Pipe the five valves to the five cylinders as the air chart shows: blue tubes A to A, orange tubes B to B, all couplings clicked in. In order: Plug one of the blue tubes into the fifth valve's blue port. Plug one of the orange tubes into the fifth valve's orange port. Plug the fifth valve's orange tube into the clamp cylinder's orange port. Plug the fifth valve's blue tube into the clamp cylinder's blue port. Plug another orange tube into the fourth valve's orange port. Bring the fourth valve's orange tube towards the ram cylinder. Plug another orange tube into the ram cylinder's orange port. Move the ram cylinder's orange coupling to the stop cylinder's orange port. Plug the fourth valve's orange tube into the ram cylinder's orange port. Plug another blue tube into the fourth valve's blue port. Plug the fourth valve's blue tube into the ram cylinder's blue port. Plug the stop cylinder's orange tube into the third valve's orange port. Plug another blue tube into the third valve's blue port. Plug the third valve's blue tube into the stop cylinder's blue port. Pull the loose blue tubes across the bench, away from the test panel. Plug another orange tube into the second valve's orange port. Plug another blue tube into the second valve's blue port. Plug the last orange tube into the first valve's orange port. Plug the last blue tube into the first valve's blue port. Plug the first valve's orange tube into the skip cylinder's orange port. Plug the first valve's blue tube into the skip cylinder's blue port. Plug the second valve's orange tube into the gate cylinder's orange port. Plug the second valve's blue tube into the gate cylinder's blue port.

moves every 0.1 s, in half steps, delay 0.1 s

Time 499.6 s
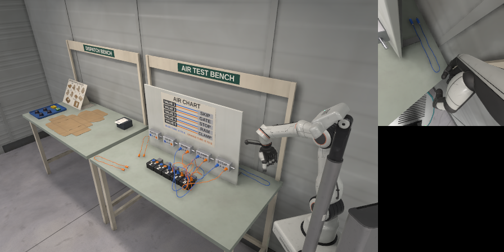C528 R613760585504590456531541586022t523536654i524597656m509562606r486557594l470556584e646646498

R473512524493468514500
R473512527495468515500
R473512527496468517500
R473514527498468515500
R474514528500468516500
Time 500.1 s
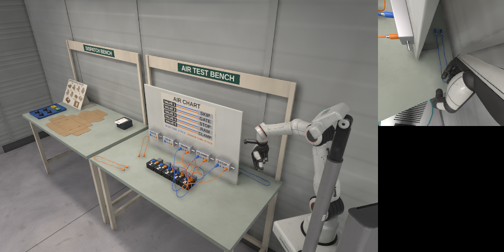C528 R605764591508587451498549587022t523536654i524597656m509562606r486557594l470556584e643649507

R474514531500468516500
R474512531502470517500
R472514532505470517500
R474514534506470516500
R475514535506468516500
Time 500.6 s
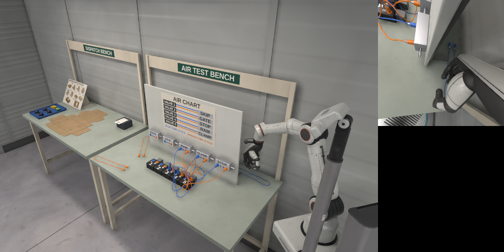C528 R597768601511588454465546581022t523536654i524597656m509562606r486557594l470556584e640653517

R476514537507468517500
R476514540509468516500
R476514540510470515500
R478514538512470514500
R478516538513470515500
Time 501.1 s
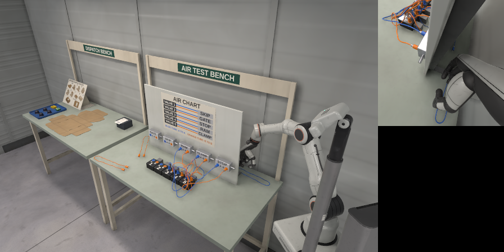C528 R591772611512592463438537570022t523536654i524597656m509562606r486557594l470556584e638659527

R478516541515470514500
R476516542516470512500
R472516544518472511500
R469518546519472513500
R467520547521472511500
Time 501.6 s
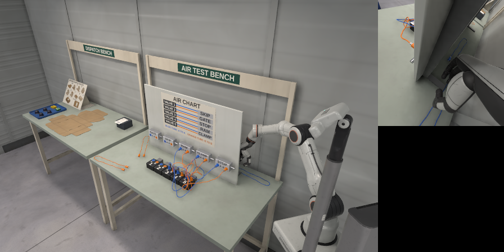C528 R583777625511597480415520550022t523536654i524597656m509562606r486557594l470556584e636667536

R466520549522474510500
R459520550524474509500
R453522552525474507500
R450524552525474507500
R446524553525474507500
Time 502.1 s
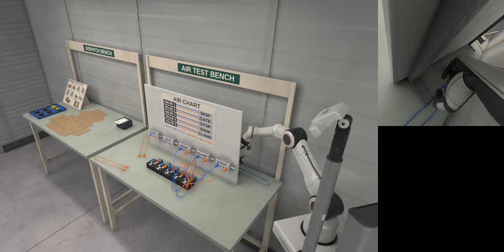C528 R572783640506600502404506528022t523536654i524597656m509562606r486557594l470556584e632677545

R443522553525474507500
R443522550524474506500
R447522546525474504500
R453520541525474504500
R465512533522476504500
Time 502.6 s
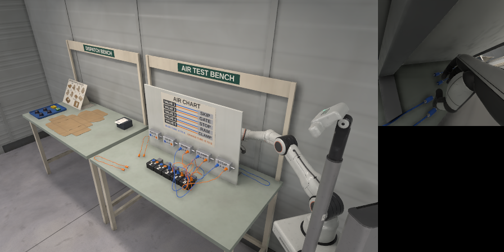C528 R556790656499597524400499503022t523536654i524597656m509562606r486557594l470556584e626693553

R474510528520480501500
R485506519516486500500
R489504512511490501500
R495500507508494501500
hold
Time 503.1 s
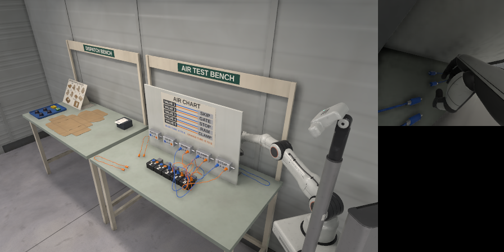C528 R549793664494592539401499486022t523536654i524597656m509562606r486557594l470556584e623703556

R500496500
hold
hold
R503498497
R503498497
R503504497
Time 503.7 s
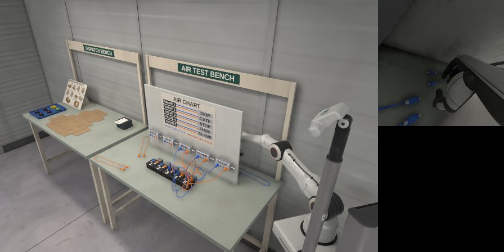C528 R549793665494591540401500485022t523536654i524597656m509562606r486557594l470556584e623704556

R500514497
R500522497501498502500
R500526497
R503528497
R503526497
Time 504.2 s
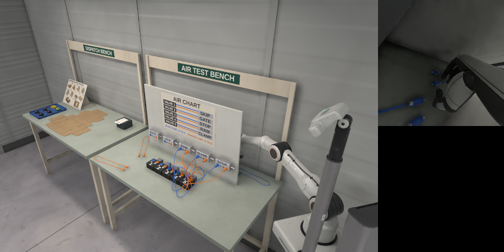C528 R548797664493591541401499484022t523536654i524597656m509562606r486557594l470556584e622706557

R502518499
R502510499
R502504499
R503504497
hold
Ri500501501
hold
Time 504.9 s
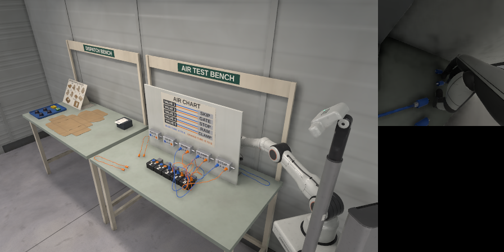C528 R548802664492591541401499484022t523536654i524597656m509562606r486557594l470556584e622708558

hold
Rt501505501i500498501
Ri500496501
Rt501505500
Ri501495500
Ri501495500
Rt500501500
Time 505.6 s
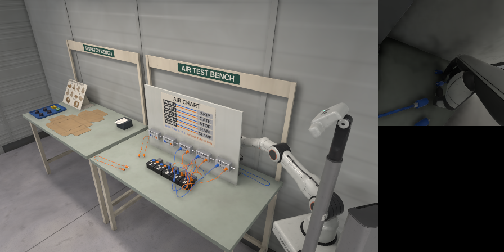C528 R548801664492591541401499484016t524541655i524594657m509562606r486557594l470556584e622708558

Rt500502500i500495500
Rt500503500i500496500
Rt500503500i500496500
Rt500503500i500496500
Rt500503500i500496501
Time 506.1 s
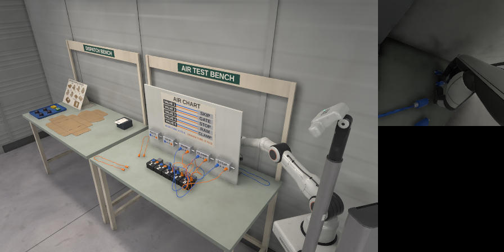C528 R548802664492591541401499484009t524544654i525588656m509562605r486557594l470556584e622708558

Rt500503500i500496501
Rt500503500i500496501
Rt500504500i500495500
hold
Rt501501499i501498499r500500499
